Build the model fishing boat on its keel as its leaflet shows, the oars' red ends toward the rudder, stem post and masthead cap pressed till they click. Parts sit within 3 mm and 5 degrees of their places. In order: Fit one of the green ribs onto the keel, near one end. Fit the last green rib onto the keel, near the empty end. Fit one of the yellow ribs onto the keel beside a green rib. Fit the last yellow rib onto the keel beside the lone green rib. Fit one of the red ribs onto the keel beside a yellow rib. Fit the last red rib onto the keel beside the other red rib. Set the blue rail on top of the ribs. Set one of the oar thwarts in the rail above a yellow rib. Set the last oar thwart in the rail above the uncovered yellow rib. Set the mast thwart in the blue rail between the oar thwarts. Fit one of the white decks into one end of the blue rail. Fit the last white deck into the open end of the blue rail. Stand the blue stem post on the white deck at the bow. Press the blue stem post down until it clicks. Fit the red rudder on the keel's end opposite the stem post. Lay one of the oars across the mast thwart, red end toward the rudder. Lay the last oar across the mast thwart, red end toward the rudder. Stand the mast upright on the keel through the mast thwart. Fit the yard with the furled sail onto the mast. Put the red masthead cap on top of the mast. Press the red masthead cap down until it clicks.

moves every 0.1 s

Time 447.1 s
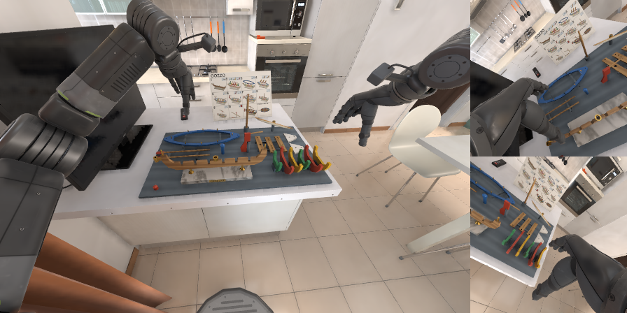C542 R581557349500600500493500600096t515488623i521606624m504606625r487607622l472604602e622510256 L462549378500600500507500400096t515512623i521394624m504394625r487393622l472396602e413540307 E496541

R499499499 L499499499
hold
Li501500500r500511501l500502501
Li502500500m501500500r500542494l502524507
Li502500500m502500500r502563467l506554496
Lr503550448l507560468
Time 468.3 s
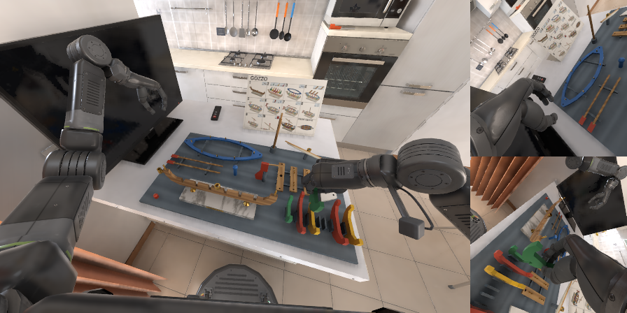C547 R554593312509595529404501527006t515535624i524556625m507557625r490543556l478542551e628580249 L425574389500600500433500426025t515473624i524433625m506433625r490460566l478461560e406570311 E503547

R453481512
R445483510
R436487508
R432491508
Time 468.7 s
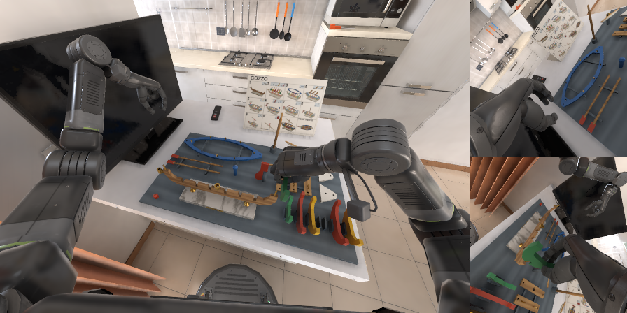C547 R531587317509595529404500527006t515535624i524556625m507557625r490543556l478542551e613586278 L425574389500600500433500426025t515473624i524433625m506433625r490460566l478461560e406570311 E503547

R432493511
R434493516
R435493520e436496541
R436493523e437494533
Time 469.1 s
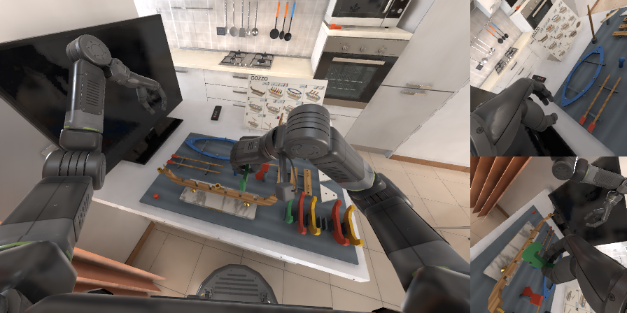C547 R504585324509595529404501527006t515535624i524556625m507557625r490543556l478542551e588585300 L425574389500600500433500426025t515473624i524433625m506433625r490460566l478461560e406570310 E503547

R435494524e441488527
R435496524e451479523
R436500524e453479518
R437510524e452489510
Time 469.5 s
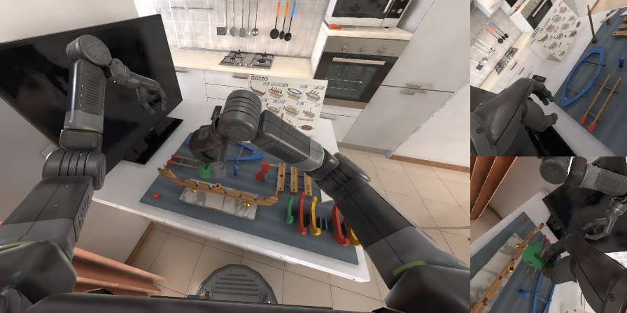C547 R477584334510595529404501527006t515535624i524556625m507557625r490543556l478542551e565577310 L425574388500600500433500426025t515473624i524433625m506433625r490460566l478461560e406570310 E503547

R439522523e454498503
R445533521e465491503
R453539518e477482505
R467538514e486478506
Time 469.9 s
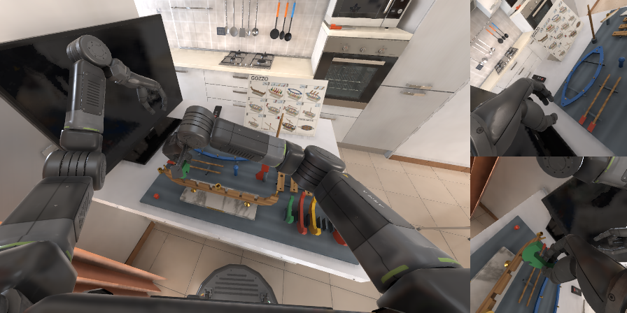C547 R455598342510595530404502527006t515535624i524556625m507557625r490543556l478542551e550572312 L426574388500600500433500426025t515473624i524433625m506433625r490460566l478461560e407570310 E503547

R481533509e492484504
R492523505e499491502
R498511502e500492502
R501504500
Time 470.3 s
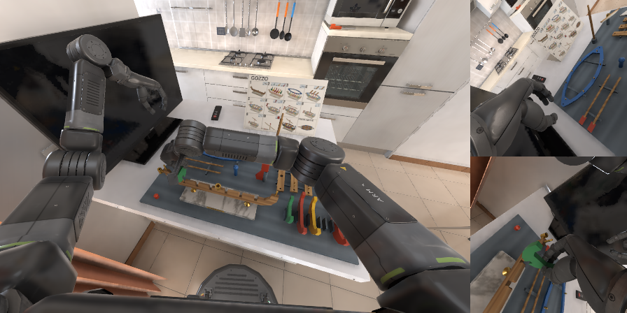C547 R451606344509595530404501527006t515535624i524556625m507557625r490543556l478542551e548566314 L426574388500600500433500426025t515473624i524433625m506433625r490460566l478461560e406570310 E503547

hold
hold
hold
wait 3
R503498499
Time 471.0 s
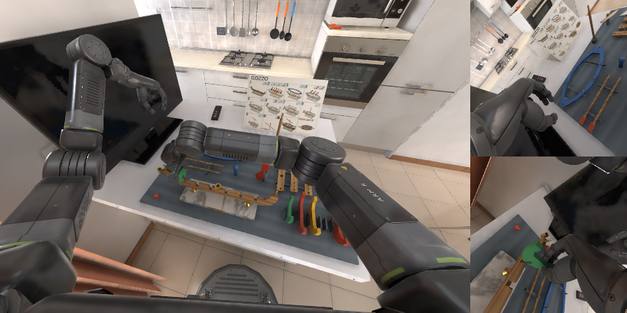C547 R451606344508595530404500527006t515535624i524556625m507557625r490543556l478542551e548566314 L426574388500600500433500426025t515473624i524433625m506433625r490460566l478461560e406570310 E503547

hold
hold
hold
R501501499500501501500e501499500
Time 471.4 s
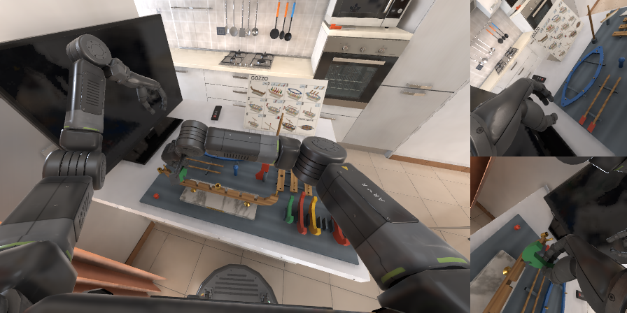C547 R452606345508595530404500527006t515535624i524556625m507557625r490543556l478542551e549566314 L426574388500600500433500426025t515473624i524433625m506433625r490460566l478461560e406570310 E503547

R501504500500502502500e501496501
R501507500e502495501
R501508499e499496501
R501508499
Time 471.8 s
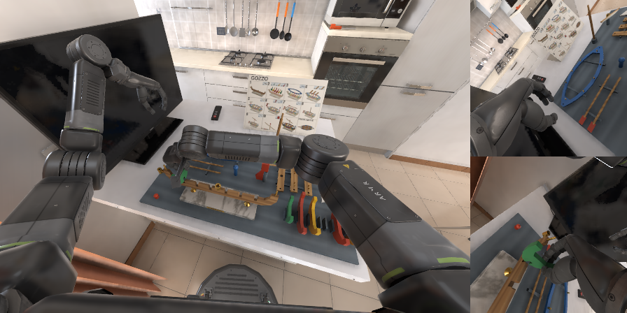C547 R451610345507595530404498529006t515535624i524556625m507557625r490543556l478542551e549565314 L426574388500600500433500426025t515473624i524433625m506433625r490460566l478461560e406570310 E503547

R501508499
R501509499
R501509498
R501509498
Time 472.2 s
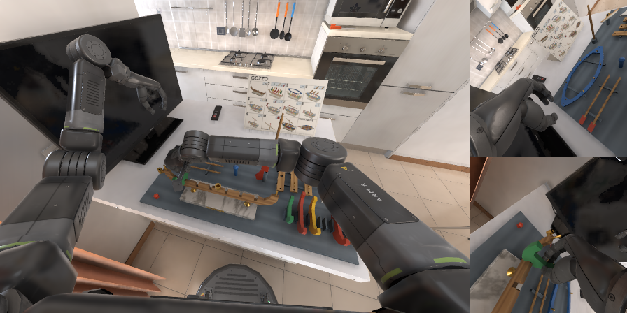C547 R451614345507595529404499529006t515535624i524556625m507557625r490543556l478542551e549567314 L426574388500600500433500426025t515473624i524433625m506433625r490460566l478461560e406570310 E503547

R501508499
R501508499
R501507499
R501505498
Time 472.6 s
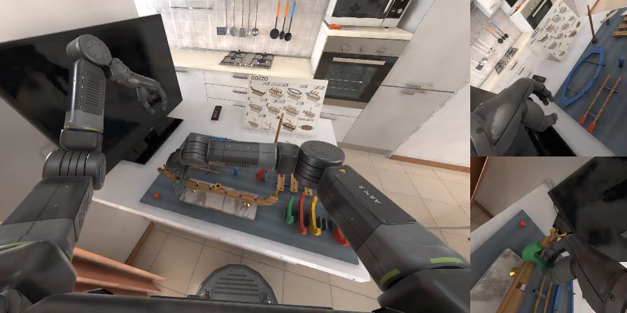C547 R452617345507595530404499529006t515535624i524556625m507557625r490543556l478542551e549569313 L426574388500600500433500426025t515473624i524433625m506433625r490460566l478461560e406570310 E503547

hold
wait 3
Rt501504499i500498499m500498499
Rt499500500i500499500m500499500
Rt500499500i500501500m500501500
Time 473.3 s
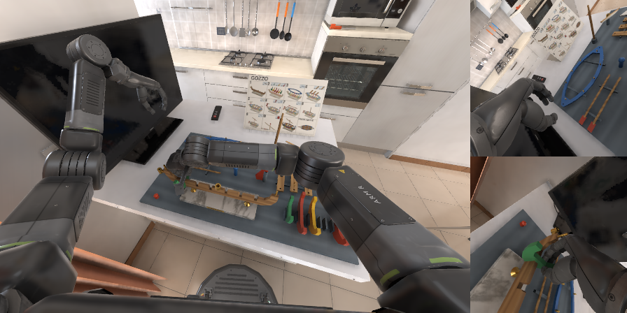C547 R451618345507595530404498529007t515535624i524557625m507557625r490543556l478542551e549569313 L426574388500600500433500426025t515473624i524433625m506433625r490460566l478461560e406570310 E503547

Rt500499500i500502500m500502500
Rt500498500i500503500m500503500
Rt500497500i500503500m500503500
Rt500498500i500504500m500503500r500499501l500499501
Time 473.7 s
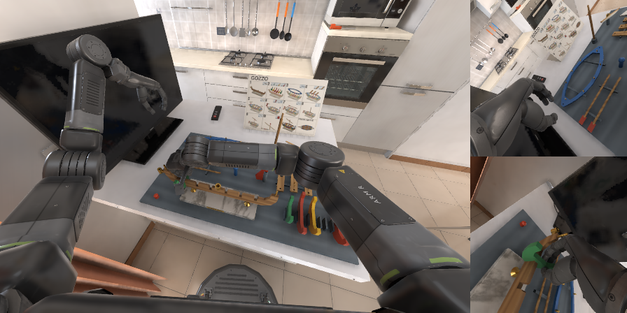C547 R451618345507595530404498529013t515532624i524560626m507560625r490543556l478542551e549569313 L426574388500600500433500426025t515473624i524433625m506433625r490460566l478461560e406570310 E503547

Rr500497503l500500503
Rr500498506l500499504
Rr500499504l501498506
R501495498r500500503
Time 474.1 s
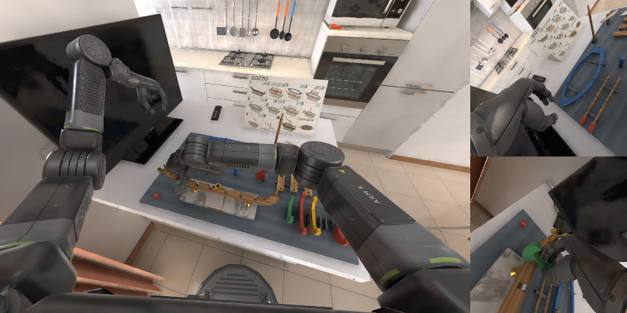C547 R451618345507595530404498529016t515531624i524562626m507562625r490540561l478541556e549569313 L426574388500600500433500426025t515473624i524433625m506433625r490460566l478461560e406570310 E503547

R501489496r500500502l500500502
R500480493r500500502l500500502
R499471490r500500502
R502470489r500500502
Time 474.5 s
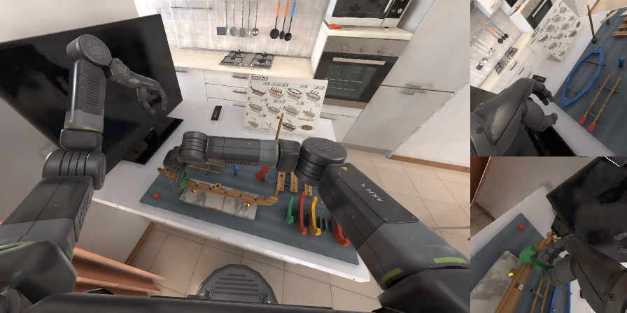C547 R451611343507595530404498529016t515531624i524562626m507562625r490540564l478540559e549566314 L426574388500600500433500426025t515473624i524433625m506433625r490460566l478461560e406570310 E503547

R509477489r500500502l501499501
R522486488r500500502
R535490486e533495501
R548492482e546495499
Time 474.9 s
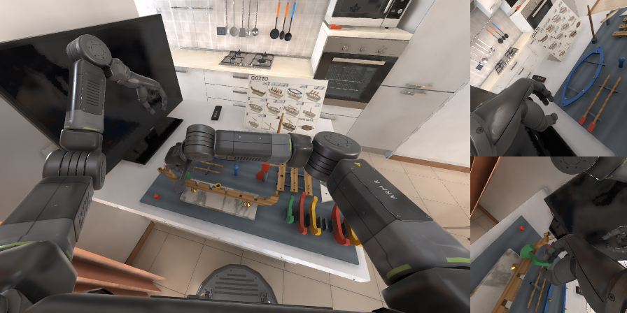C547 R459604338507595530404498529016t515531624i524562626m507562625r490540566l479539560e557563315 L426574388500600500433500426025t515473624i524433625m506433625r490460566l478461560e407570310 E503547

R559492478
R566492475
R567491475
R566491475499499499500
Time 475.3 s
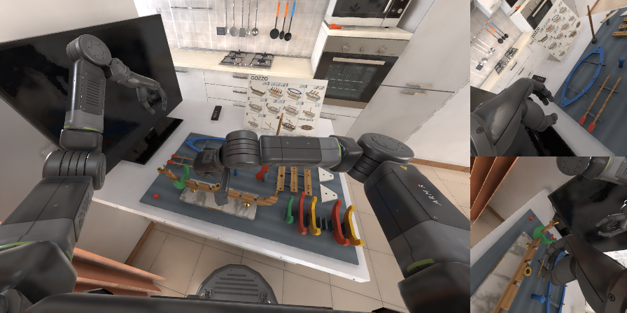C547 R483601329507595530404498529016t515531624i524562626m507562625r490540566l479539560e582562310 L426574388500600500433500426025t515473624i524433625m506433625r490460566l478461560e406570310 E503547

R565491475e563491472
R565492476e563488465
R567491478500500499500
R566491483
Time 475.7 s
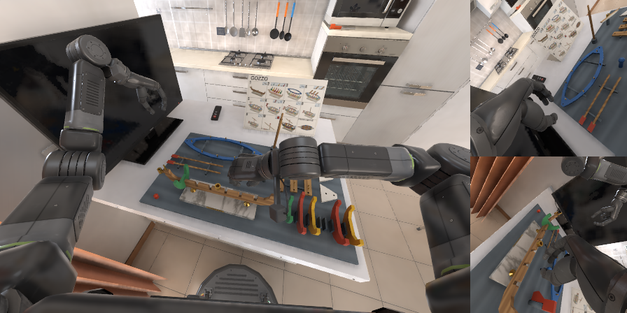C547 R509597319507595530404498528016t515531624i524562626m507562625r490540566l479539560e607558296 L425574388500600500433500426025t515473624i524433625m506433625r490460566l478461560e406570310 E503547

R567491490500500499500
R565492495
R563492496499499499500
R555496495
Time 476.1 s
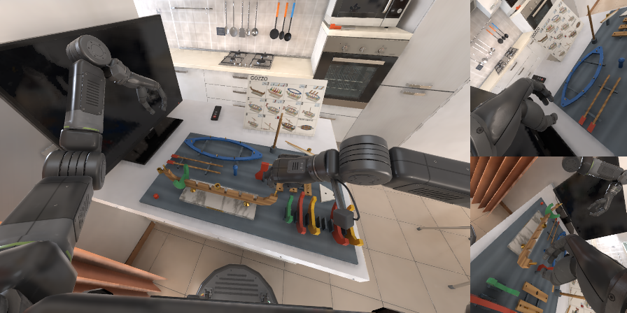C547 R535594316508595530404499527016t515531624i524562626m507562625r490540566l479539560e628554270 L425574389500600500433500426025t515473624i524433625m506433625r490460566l478461560e406570311 E503547

R542503495500500499500
R525518495
R511533496
R503543496
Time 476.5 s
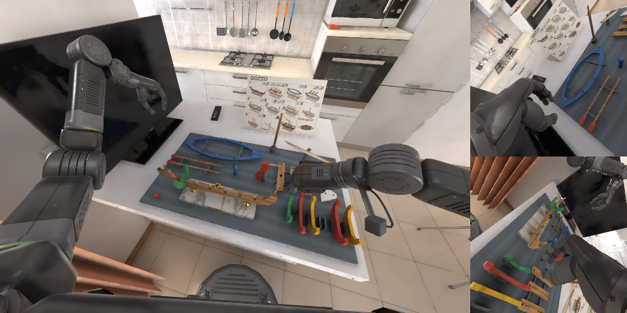C547 R547601315508595530404500527016t515531624i524562626m507562625r490540566l479539560e633554255 L425574389500600500433500426025t515473624i524433625m506433625r490460566l478461560e406570311 E503547

R500547497
R499540498
R500528498
R500515498
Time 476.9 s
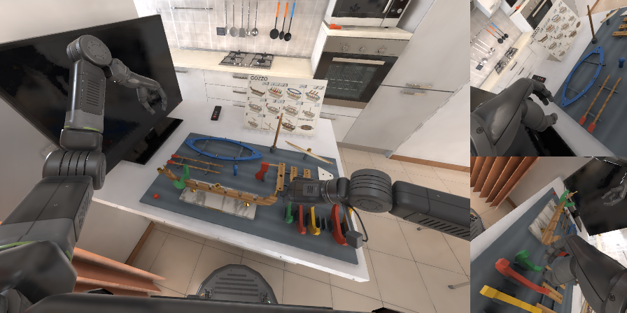C547 R548617314508595530404500527016t515531624i524562626m507562625r490540566l479539560e633559255 L425574389500600500433500426025t515473624i524433625m506433625r490460566l478461560e406570311 E503547

R500506499
hold
hold
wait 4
R498499499
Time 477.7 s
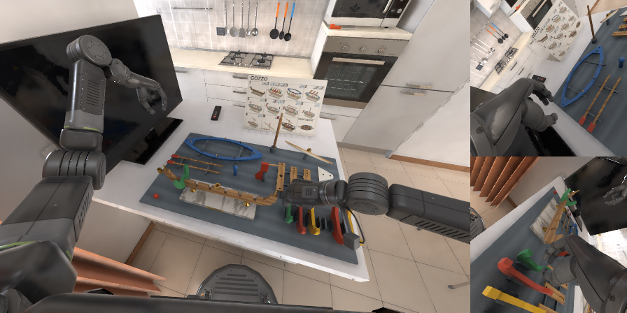C547 R548619314508595530404500527016t515531624i524562626m507562625r490540566l479539560e633560255 L425574389500600500433500426025t515473624i524433625m506433625r490460566l478461560e406570311 E503547

hold
hold
hold
R501505501e499498503
R501511503499500500500
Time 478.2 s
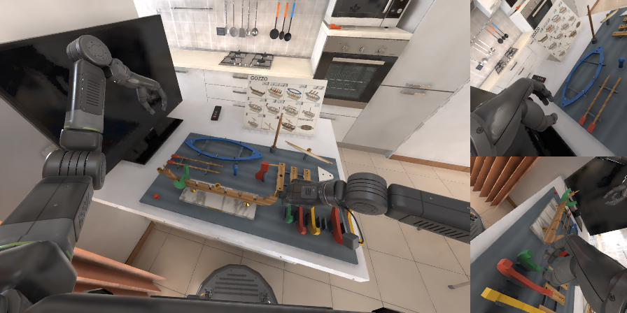C547 R547620314508595530404500527016t515531624i524562626m507562625r490540566l479539560e633560256 L425574389500600500433500426025t515473624i524433625m506433625r490460566l478461560e406570311 E503547

R501516506
R501519506
R502518505
R501515503
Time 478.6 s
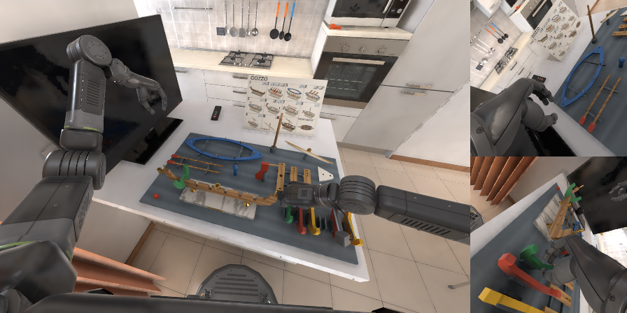C547 R548627317508595529404500527016t515531624i524562626m507562625r490540566l479539560e632562258 L425574389500600500433500426025t515473624i524433625m506433625r490460566l478461560e406570311 E503547

R501508501
R500502500
hold
Rt500502500i500497500m500497500
Rt500505500i500494500m500495500
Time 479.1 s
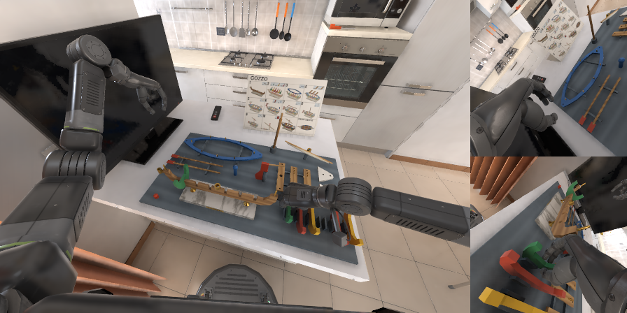C547 R548629317508595529404500527015t515532624i524562626m507561625r490540566l479539560e631563259 L425574389500600500433500426025t515473624i524433625m506433625r490460566l478461560e406570311 E503547

Rm500495500
Rt500504500i500494500m500494500
Rt500499500i500494500m500499500
Rt501504499i499498499m499498499r500500499l500500499
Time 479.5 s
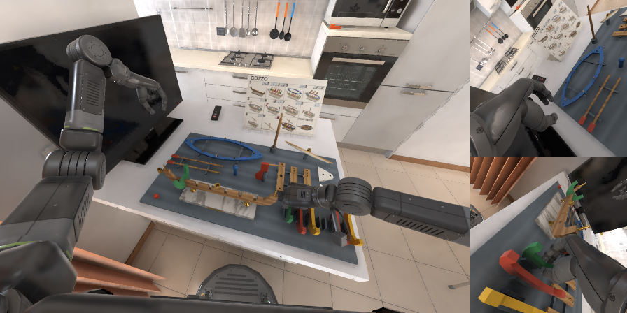C547 R548629317508595529404500527008t515533625i525556626m507556626r490540566l479539560e631563259 L425574389500600500433500426025t515473624i524433625m506433625r490460566l478461560e406570311 E503547

R500500499t501510497i498497498m499497498r500500497l500500498
Rt501511497l501500497
Rt501510497i499496498m500496498r500500497
Ri499495498m500495498r500500497l501501497
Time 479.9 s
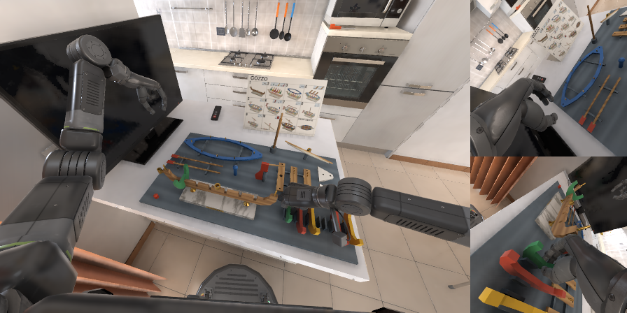C547 R548630317508595529404500527006t515535624i523557626m506556625r490540563l479539557e631563259 L425574389500600500433500426025t515473624i524433625m506433625r490460566l478461560e406570311 E503547

Rr500500497
Rr500500497l500500498
Rr500500497l500500498
hold
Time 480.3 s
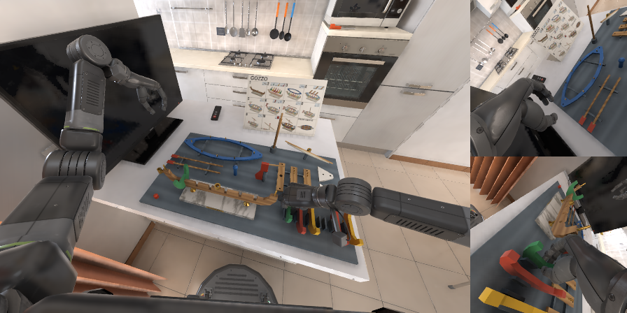C547 R548630317508595529404500527006t515535624i523556625m506556625r490540559l479540554e631563259 L425574389500600500433500426025t515473624i524433625m506433625r490460566l478461560e406570311 E503547

R500495498r500501498l500501498
R499489496
R498478493501500500500
R497464490r499501499l500501499
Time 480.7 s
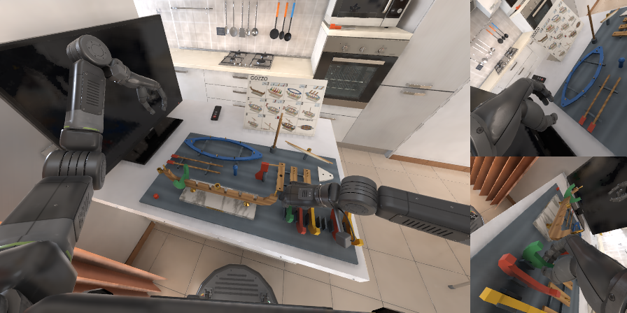C547 R548624316508595530404500527006t515535624i523556625m506556625r490541558l479540552e632562257 L425574389500600500433500426025t515473624i524433625m506433625r490460566l478461560e406570311 E503547

R497451491
R498441495
R499436499r500501499l500501499
R499434500
